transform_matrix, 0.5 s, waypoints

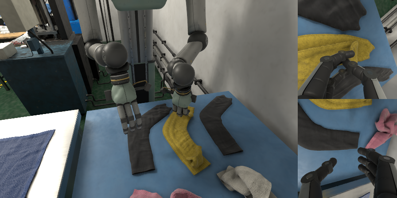R 525 -126 981, 37 6 -93, 92 14 37, 50, tips 0 -35 145, 23 32 146, 0 33 147, -23 33 146. L 420 123 896, -21 20 -96, -69 66 29, 0, tips 0 -2 141, 23 7 141, 0 -16 150, -23 9 141. Base. Camera 898 -130 1378, -77 15 -62, 21 98 -2
right matrix: -0.156 0.917 0.366 0.525 0.988 0.144 0.061 -0.126 0.003 0.371 -0.928 0.981; gripper: 0.050; thumb: 0.000 -0.035 0.145; index: 0.023 0.032 0.146; middle: 0.000 0.033 0.147; ring: -0.023 0.033 0.146
left matrix: -0.691 -0.690 -0.215 0.420 -0.722 0.662 0.201 0.123 0.004 0.294 -0.956 0.896; gripper: 0.000; thumb: 0.000 -0.002 0.141; index: 0.023 0.007 0.141; middle: 0.000 -0.016 0.150; ring: -0.023 0.009 0.141
base: 0.000 0.000 0.000

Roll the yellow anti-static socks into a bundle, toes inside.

right matrix: -0.155 0.918 0.366 0.525 0.988 0.140 0.065 -0.126 0.009 0.372 -0.928 0.981; index: 0.023 0.033 0.146; middle: 0.000 0.033 0.146
left matrix: -0.650 -0.694 -0.309 0.439 -0.760 0.596 0.259 0.103 0.004 0.404 -0.915 0.875; thumb: 0.000 -0.017 0.132; index: 0.023 0.008 0.141; middle: 0.000 0.008 0.140
base: -0.001 0.000 0.000
